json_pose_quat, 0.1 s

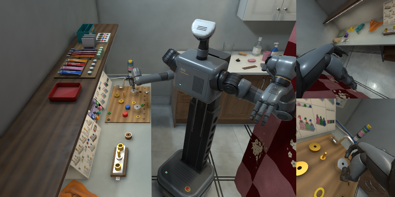R 85 -592 114, 1 -1 -100, -52 -85 0, 18, tips 17 23 107, 26 70 109, 6 44 75, -13 40 67. L 265 441 545, 0 0 -100, -100 0 0, 96, tips 17 13 122, 29 -106 123, 6 -107 125, -18 -107 121. Base. Camera 1124 594 1158, -58 -56 -60, -69 72 0
{"right": {"position": [0.085, -0.592, 0.114], "rotation": [0.002, 0.962, -0.272, 0.004], "gripper": 0.018, "thumb": [0.017, 0.023, 0.107], "index": [0.026, 0.070, 0.109], "middle": [0.006, 0.044, 0.075], "ring": [-0.013, 0.040, 0.067]}, "left": {"position": [0.265, 0.441, 0.545], "rotation": [0.001, 0.707, -0.707, 0.001], "gripper": 0.096, "thumb": [0.017, 0.013, 0.122], "index": [0.029, -0.106, 0.123], "middle": [0.006, -0.107, 0.125], "ring": [-0.018, -0.107, 0.121]}, "base": [0.000, 0.000, 0.000]}

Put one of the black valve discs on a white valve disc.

{"right": {"position": [0.036, -0.596, 0.094], "rotation": [0.002, 0.943, -0.334, 0.004], "ring": [-0.013, 0.040, 0.066]}, "left": {"position": [0.266, 0.441, 0.545]}}
